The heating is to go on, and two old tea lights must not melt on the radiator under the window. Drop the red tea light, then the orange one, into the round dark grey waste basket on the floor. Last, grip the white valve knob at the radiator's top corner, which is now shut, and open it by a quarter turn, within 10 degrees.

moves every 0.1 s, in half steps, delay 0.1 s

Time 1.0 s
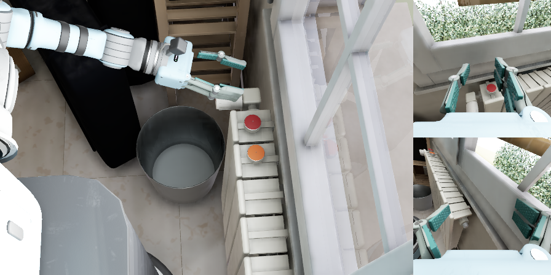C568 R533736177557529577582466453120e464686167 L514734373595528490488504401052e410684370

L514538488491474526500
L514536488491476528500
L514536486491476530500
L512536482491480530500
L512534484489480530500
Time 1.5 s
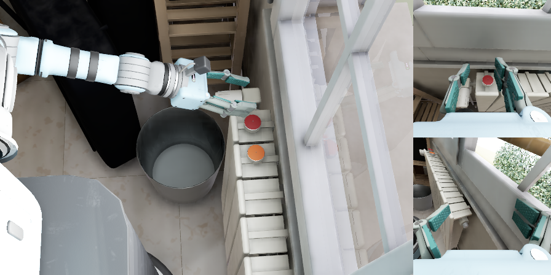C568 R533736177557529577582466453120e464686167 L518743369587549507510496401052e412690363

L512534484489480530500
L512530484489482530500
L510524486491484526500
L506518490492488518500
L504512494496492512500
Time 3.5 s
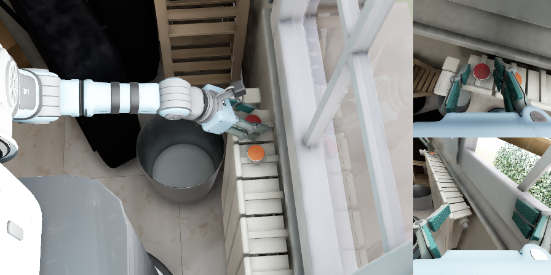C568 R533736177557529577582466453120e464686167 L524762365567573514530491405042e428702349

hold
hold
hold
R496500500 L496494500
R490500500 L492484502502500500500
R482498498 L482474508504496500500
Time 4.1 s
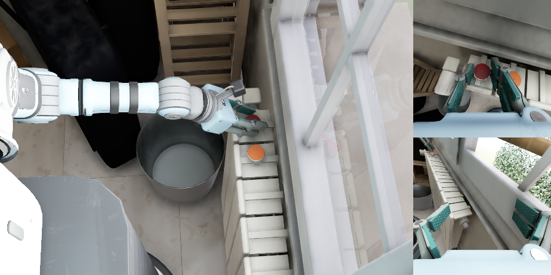C568 R533736177557529577582466453120e464686166 L523761365567573515531491405035e428702349

R476498499 L468468517504490500500
R474500499 L447472529506484502500
R476500499 L431482540508480502500
R482498500 L423504546508474502500
R486498500 L421528550508472504500
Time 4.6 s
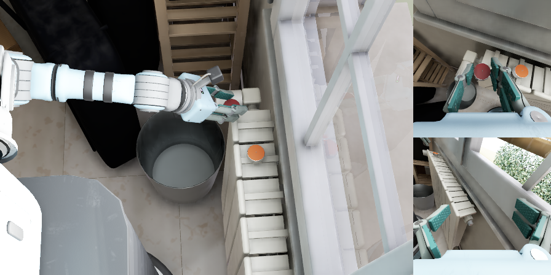C568 R527736176557529577581466453120e454687164 L508755373563573528544496410035e414696356

L423550550506470504500
L429566546502472502500
L437578542502472502500
L443586541502472502500
L451590541500470504500
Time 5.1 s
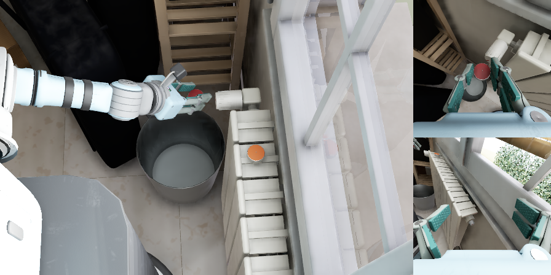C568 R526736176557529577582466453120e453687163 L491773385552573545565499424035e411698351

L455590539498470504500
L457592535494468506500
L459588531490470510500
L461578525488474510500
L466562519486478510500
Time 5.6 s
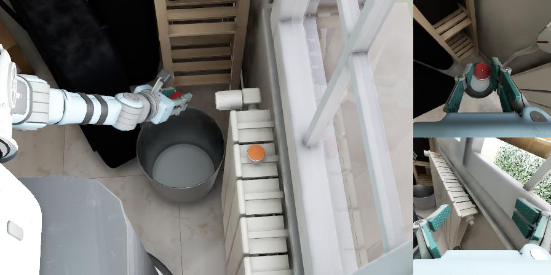C568 R526736176557529577582466453120e453687163 L481794394538577552581499442035e423703346

L476544511488484508500
L484528504492490506500
L492514500496494504500
hold
hold
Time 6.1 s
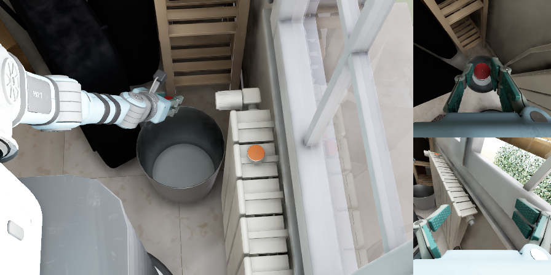C568 R526736176557529577582466453120e453687163 L476802396529582550587500450035e437704346

hold
R500502500 L500502500
R500508500e500510500 L500508500e498508500
R500518502e498520498 L500518500e494520500
R500530500e496532498 L500530500e496532502
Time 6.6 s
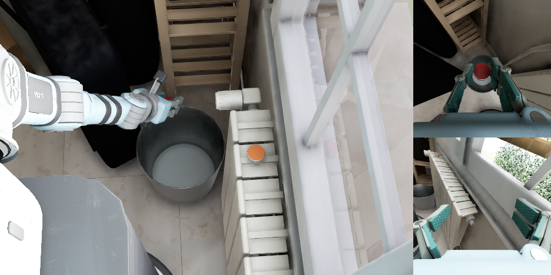C568 R526738176557529577582466453120e454688163 L476803396528582550587500450035e438704346

R500538500e498540498 L500540502e500540500
R500546500e502546502 L500548502e510544500
R500552500e510546506 L500554500e534542499
R500552500e512544506 L500554500e534540497
R502548500e506544502 L502550500e520542499
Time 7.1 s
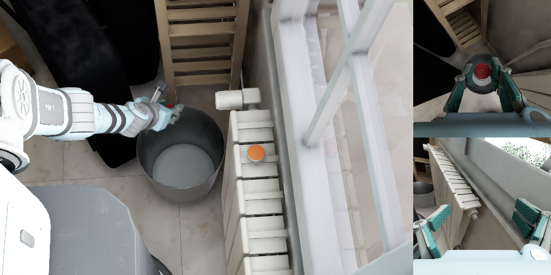C568 R526751177556529577582466453120e455701164 L476817396529582550587500450035e442716346

R500544500e498544498 L502546500e502544500
R500544500e500544500 L500548500e504544500
R500544498e500544500 L498546500e502544500
R500546500e502544500 L498546500e502544500
R500542500e498542498 L500542500e494544500
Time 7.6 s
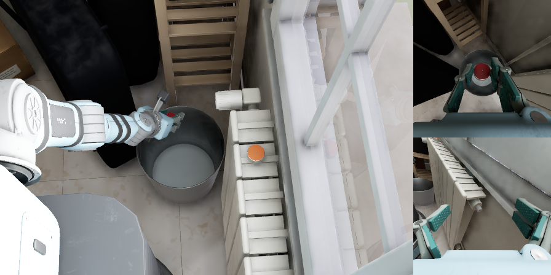C568 R526763176557529577582466453120e455713164 L476829396529582550587500450035e443728346

R500542500e498542500 L500542500e498542500
R500538500e498540498 L500540500e496542500
R500540500e500540500 L500542500e500540500
R500544500e502544500 L500544500e502542500
R500544500e502544500 L500544500e502542500
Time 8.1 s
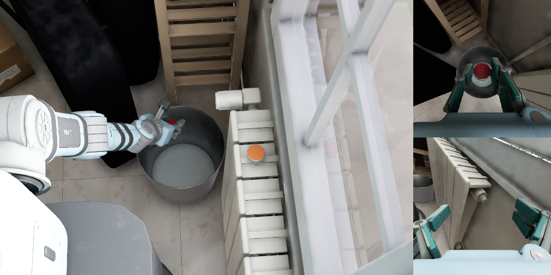C568 R526773176556529577582466453120e455722164 L476839396529582550587500450035e442737346

R500542500e500542500 L500544500e500542500
R500544500e500542500 L500544500e502542500
R500542500e498544500 L500542500e494544500
R500540500e498542498 L500540500e492542502
R498542500e500542500 L500542502e500542502
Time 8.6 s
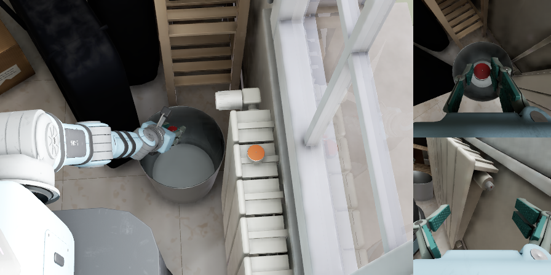C568 R526785177557529577582466453120e455733164 L476851396528582550587500451035e442749346

R498544500e500544500 L500544502e502542502
R500542500e498544500 L500542500e496544500
R500536500e494540496 L500536500e480544501
R500528500e488536492 L500528500e462542503
R500518500e492524494 L500518500e472530503
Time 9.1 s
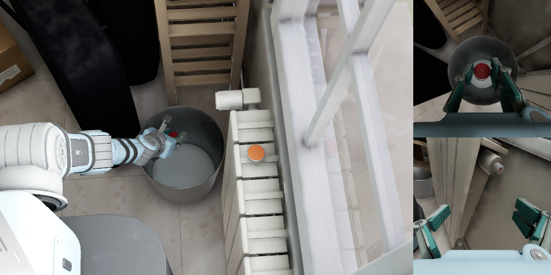C568 R526795177557529577582466453120e454745164 L476861396528582550587500451035e441760346

Re498510498 L500508500e488512500
L500500500
hold
hold
hold
L500500500500500500517
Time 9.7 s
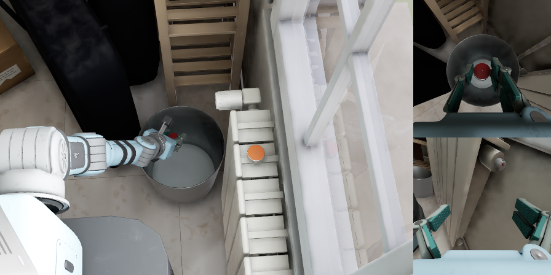C568 R526797176557529577582466453120e453748163 L476863396529582550587500450035e437764346

hold
hold
hold
hold
hold
